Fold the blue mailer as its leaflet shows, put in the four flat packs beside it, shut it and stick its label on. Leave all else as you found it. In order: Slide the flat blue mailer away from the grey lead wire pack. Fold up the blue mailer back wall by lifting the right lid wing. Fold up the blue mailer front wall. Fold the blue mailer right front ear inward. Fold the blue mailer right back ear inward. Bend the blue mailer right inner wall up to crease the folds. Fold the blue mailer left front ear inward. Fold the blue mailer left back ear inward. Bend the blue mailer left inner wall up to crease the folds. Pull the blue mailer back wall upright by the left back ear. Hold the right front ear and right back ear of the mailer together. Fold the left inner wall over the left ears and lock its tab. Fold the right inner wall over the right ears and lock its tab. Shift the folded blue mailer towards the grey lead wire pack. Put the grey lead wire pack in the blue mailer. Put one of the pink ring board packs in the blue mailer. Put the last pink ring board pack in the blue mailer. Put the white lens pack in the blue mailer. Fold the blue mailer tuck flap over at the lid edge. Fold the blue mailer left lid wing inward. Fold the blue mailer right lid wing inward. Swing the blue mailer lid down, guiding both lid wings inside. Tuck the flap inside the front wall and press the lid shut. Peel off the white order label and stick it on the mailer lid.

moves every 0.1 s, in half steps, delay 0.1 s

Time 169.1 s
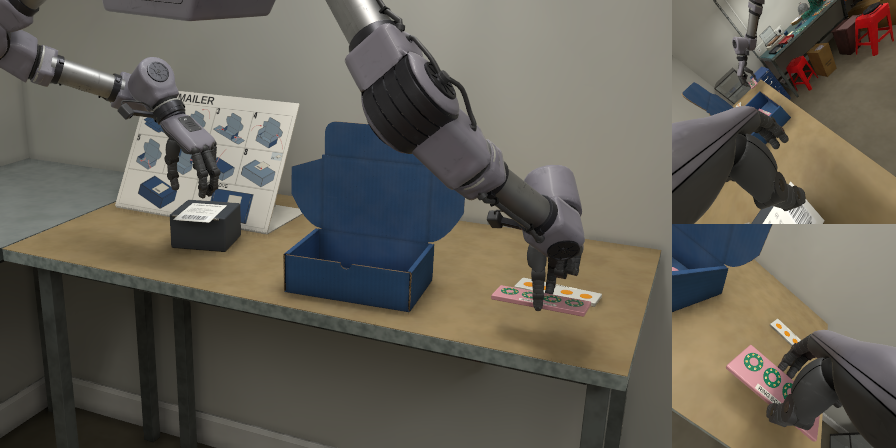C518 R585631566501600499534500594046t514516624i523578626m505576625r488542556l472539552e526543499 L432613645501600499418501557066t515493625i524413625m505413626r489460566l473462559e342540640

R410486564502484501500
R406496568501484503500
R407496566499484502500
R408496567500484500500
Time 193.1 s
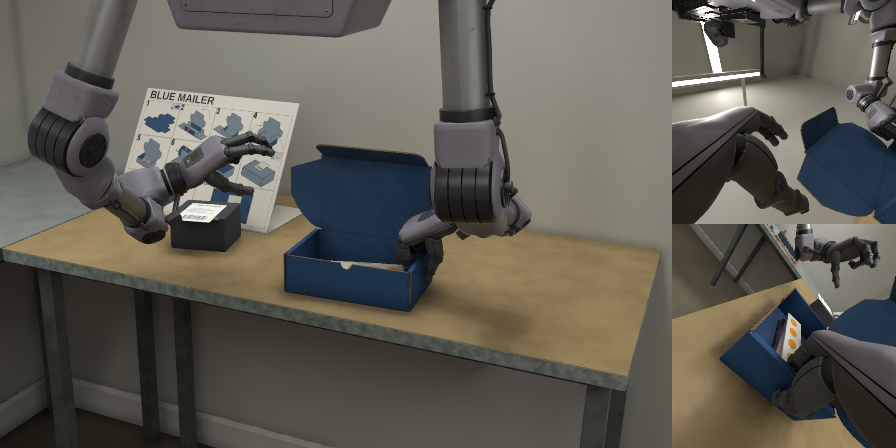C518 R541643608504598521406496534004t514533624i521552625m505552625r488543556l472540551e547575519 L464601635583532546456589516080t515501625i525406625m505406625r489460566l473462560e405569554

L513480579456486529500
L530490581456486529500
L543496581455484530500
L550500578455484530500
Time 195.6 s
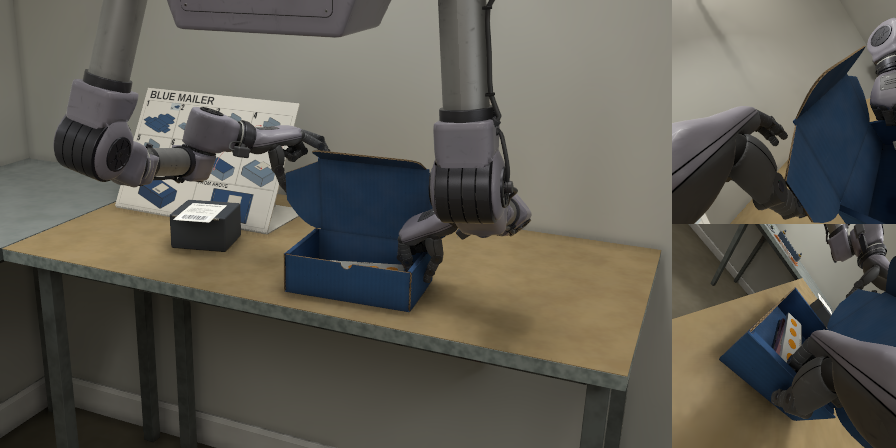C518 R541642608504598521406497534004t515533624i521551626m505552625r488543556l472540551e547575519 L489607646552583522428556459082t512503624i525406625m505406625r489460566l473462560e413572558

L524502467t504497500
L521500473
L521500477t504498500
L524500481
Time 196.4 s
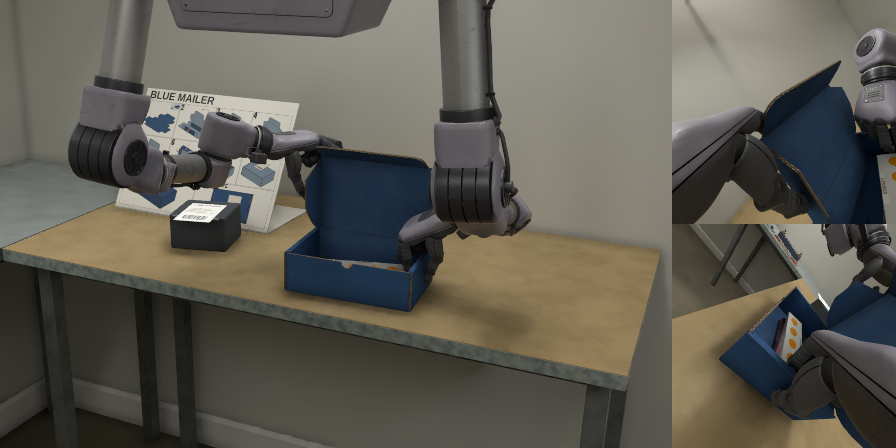C518 R541642608504598521406497534004t515533624i521551626m505552625r488543556l472540551e547575519 L498607638552583522428556459080t515501624i525406625m505406625r489460566l473462560e421573549

L460500524
L457500525
L456498524
L452500522t499500500
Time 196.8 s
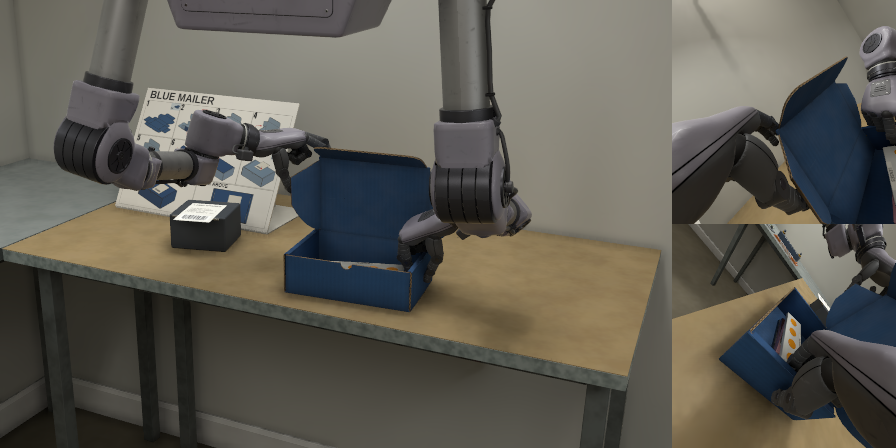C518 R541643608504598521406497534004t515533624i521552625m505553625r488543556l472540551e547575519 L490607643552582522428556459078t517499625i525406625m505406625r489460566l473462560e414572553

L444500525t498501500
L438500524t498499500i500502500m500502500
L437500508t498496500i499506500m500505500
L447504481499500502500t499492500i499509500m500508500
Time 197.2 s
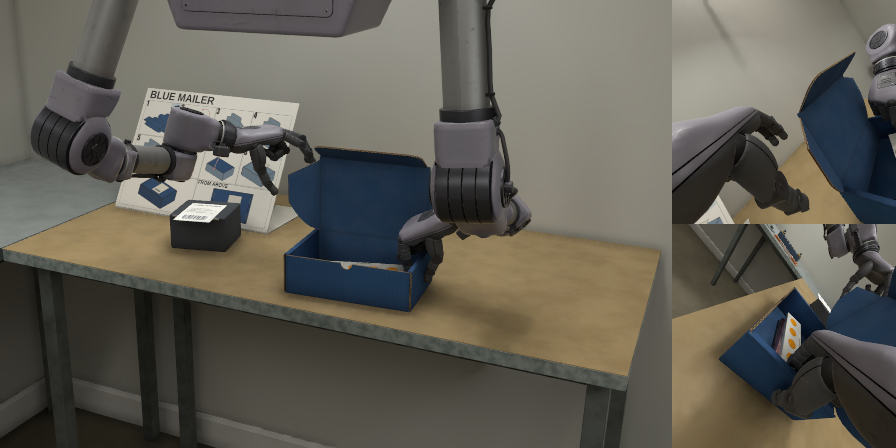C518 R541643608504598521406497534004t515533624i521552625m505553625r488543556l472540551e547575519 L478606648552582522428556459077t516499625i525407625m505407625r489460566l473462560e404569558

L456508454503508508500t499489500i499511500m500510500
L461514437506518514500t500490500i499511500m500511500
L470522423509530523500t500490500i499511500m500512500
L481526416512538529500t500491500i499511500m500512500
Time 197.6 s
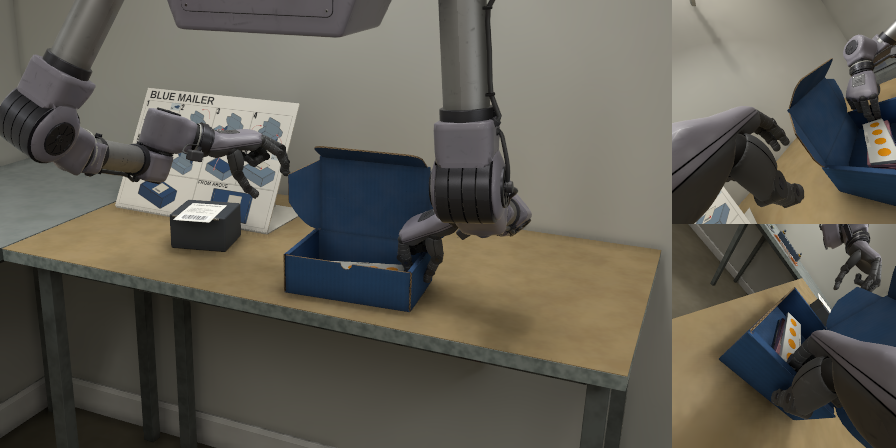C518 R541643608504598521406497534004t515533624i521552625m505553625r488543556l472540551e547575519 L469608638548585520421552466054t515488625i523420625m505419626r489460566l473462560e394564554

L489526417512542533500t500491500i499511500m500511500
R499506497 L497528419512544533500t500490500i500505500m500505500
R499498497 L522532437510544532500t500497500i500504500m500505500
R499490497t503520493i499488495m500496499 L550538456512544533500t500496500
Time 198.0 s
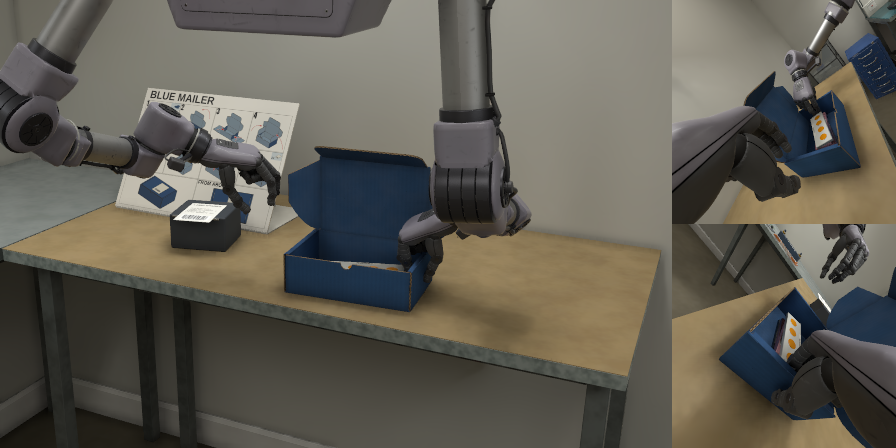C518 R541642608504598521406497534004t515533624i521552625m505553625r488543556l472540551e547575519 L467614621533593516406534496032t515477625i522431625m505430626r489460566l473462560e388559551

R501490498t501507498i500496498m500499499 L571540485512542533500t500497499i500503500m500503499
R502492501t500499500i500500499m500500499 L579542505510542532500t501488497i500506499m500506498r500500498l500500498
Ri500500499 L569554516508536527500t500498500i500501500m500501500r500499500l500501500
R500496500t500499500i500500499m500501500 L547566518506526519500i500499500m500499500r500500501
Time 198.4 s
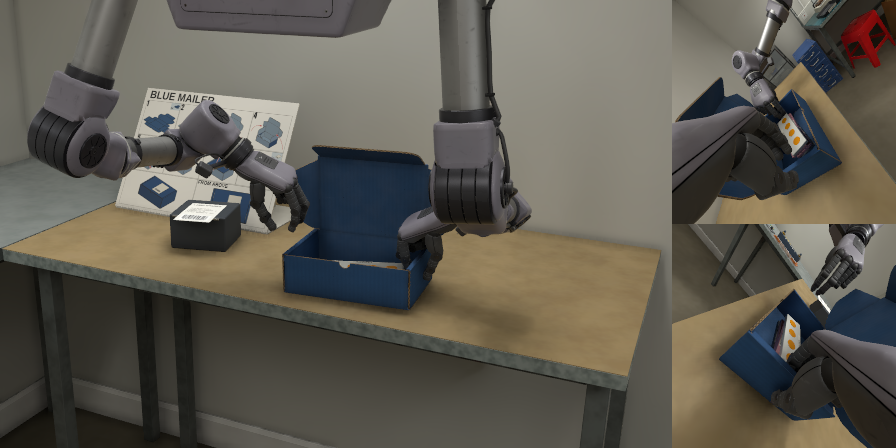C518 R541641608504598521406497534007t515532624i521554625m505554625r488543556l472540551e547575519 L480623618516597518404510527020t515470623i522435625m505435624r489460565l473462559e406569553

R497480494t500499500i500501500 L524566515503514511500m500497501r500500501l500500501
R495460488t500498499i500503500m500503500 L511556513t500500501i500501500m500501500
R495438484t500495499i501508500m500508500r500499503l500499502 L505540507t500495500i500504500m500504500
R497426480499502502500t500499500i501505500m500505500r500498504l500499504 L501526503t500493500
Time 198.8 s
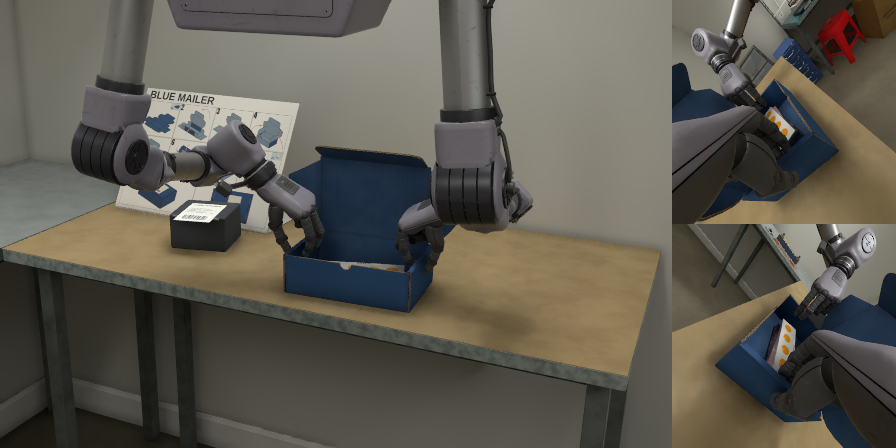C518 R540635606504598521406497534011t515530624i521555625m505556625r488543556l472540551e547575517 L485636621511598518407504535024t515473625i522434625m505434625r489460566l473462560e419574557

R516428479501508507500t500497500i501507500m500506500r500498506l501498505 L500520500t500493499i500504500m500504500
R539440477504514513500t500496500i501507500m500507500r500498506l500498505 L500518500t500494499i500505500m500504500
R560442475507526522500t500492500i501510500m500510500r500499505l500499504 L503510499t500495500m500504500
R569436475510536528500t500490500i501511500m500511500l500499503 L501506498i500505500m500505500
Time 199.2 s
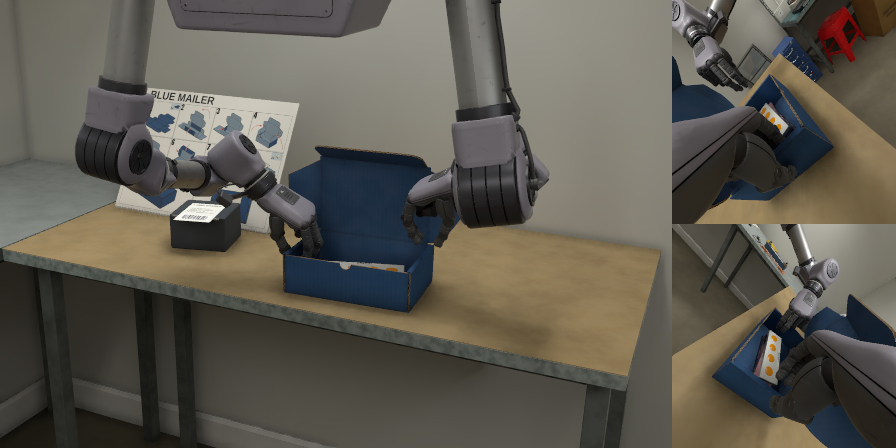C518 R545621602500597523409490540024t515525624i522564625m505564625r489541563l473538556e554573509 L485640621511598518406504535010t515465624i522439625m505439625r489460566l473462560e420574558

R575432478510542532500t500489500i501511500m500511500r500500502l500500502 L501508498t500499500i500505500m500505500
R578434489512544533500t500489500i501511500m500511500 L500514500t500496498i500502499m500501499
R576442519512542533500t500488500i501511500m500511500l500500501 L500516500t502486495i500506497m500505497r500500498l500500498
R570456552513544532500t500488500i501511500m500511500 L497516501t503476491i499509496m500508496r500500497
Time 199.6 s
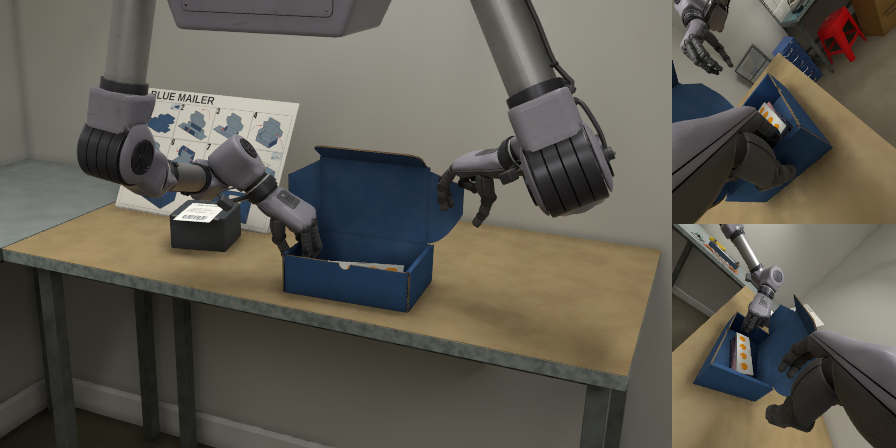C518 R559607599486594532428468562051t515513624i523578625m505578625r489540566l473538559e572563495 L485642621511598518407504535007t515464624i521443625m505442625r489460565l473462560e421574558

R562468580513544532500t500488500i501512500m500511500 L497516501t504474489i499510496m500509496r500500497l500500497
R551482588512544533500t500489500i501511500m500511500 Lr500500497
R535492593511540531500t500494500 Li499510496r500500497l500500498
R517502588509534523500 Lt503476490m500509496r500499497l500500498
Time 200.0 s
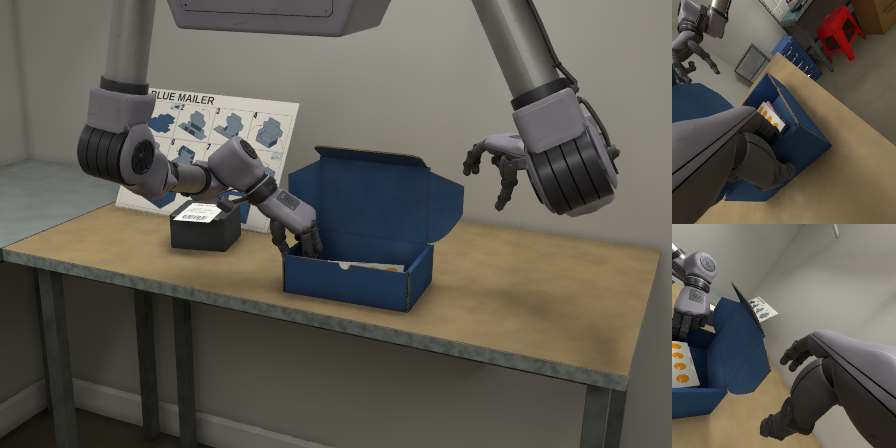C518 R570601615475586544459449576079t514498624i525592625m505592625r489540566l473538559e575564500 L485642621511598519407503535004t515462624i521443624m505443624r488458562l473462557e421574558

R490512580505522512500t501502500 Ll500500498
R466522570502510505500 Lt503477490r500499497l500500498
R455524556
R462520539 Li499511496m500510495r500499498l500499498
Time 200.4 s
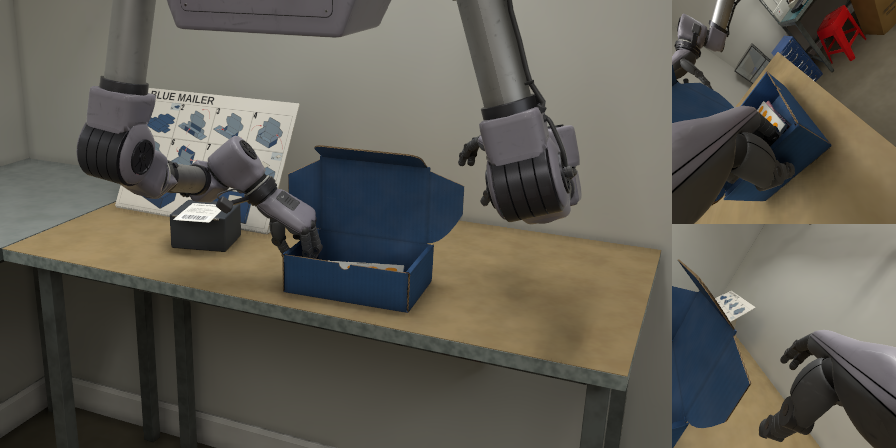C518 R568603629474583550473444578080t515499624i525594625m505594625r489540566l473538559e565571513 L485642621511598519407504535004t514462624i521443624m505443624r488457559l473462554e421574558

R478512520501500498500
hold
Lr500500499l500499498
hold
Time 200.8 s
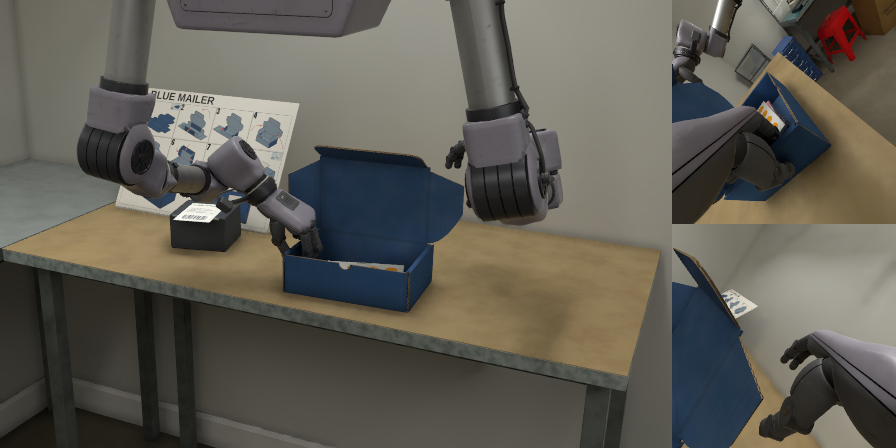C518 R562606635475583550472444578080t515500624i525594625m505594625r489540566l473538559e559574518 L485642621511598519406504535004t514461623i521443625m505443624r488456557l473461553e421574558

hold
hold
R503500499
hold
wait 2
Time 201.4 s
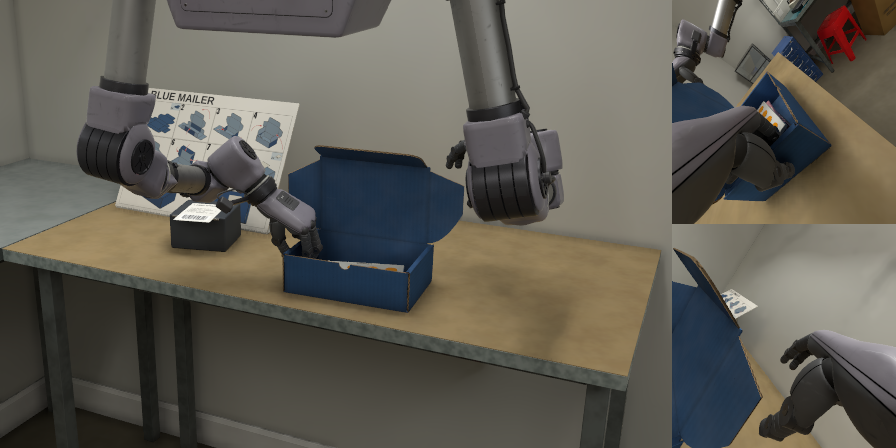C518 R562606635475583550472444578080t515500624i525594625m505594625r489540566l473538559e560574518 L485642621511598519406504535004t514461623i521443625m505443624r488457556l472461551e421574558

R484498487503500499500
R470496475505500498500
R468500467505500498500
R479500467
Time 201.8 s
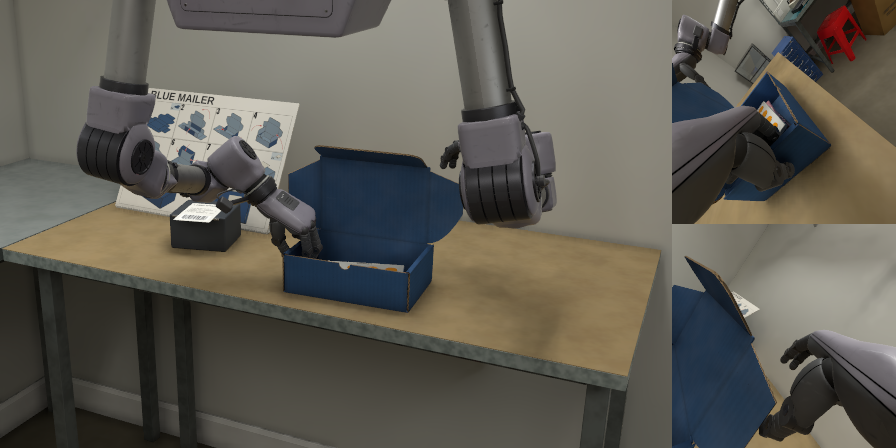C518 R559605633475582552472443577080t515500624i525594625m505594625r489540566l473538559e557574515 L485642621511598519406504535004t514461623i521443625m505442624r488457556l472461551e421574558

R482504466
R477506466
R471508469 Lt505478491l500499500
R466508473
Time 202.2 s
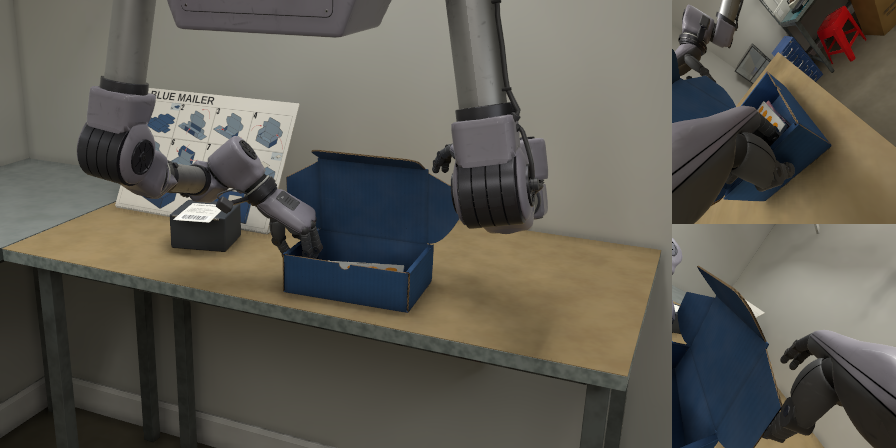C518 R554606625476581553471442576081t513499624i525594625m505594625r489540566l473538559e553573508 L485642621511598519406504535004t514461623i521443625m505443624r488457556l472461551e421574558

R461506480
R460504486t503501501
R463502489
R467500494t503501501
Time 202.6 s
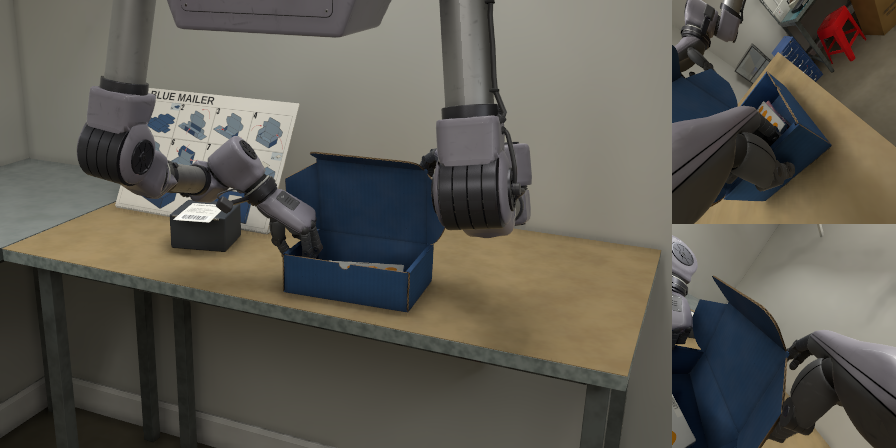C518 R547607621476581553471442576081t514498624i525594625m505594625r489540566l473538559e547572504 L485642621511598519407504535004t515461623i521443625m505443624r488457556l472460551e421574558

R468500497
R470498502t504503501
R474500502
R483500502
